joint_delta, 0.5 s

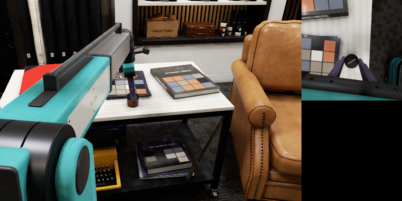R joints -73 83 370 -8 -82 81, 343 841 662, 14 -2 -99, -11 -99 0, 54. Torso joints 508. Camera 152 -311 1282, 20 85 -48, 98 -21 3

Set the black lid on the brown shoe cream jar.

R502507494503507398498
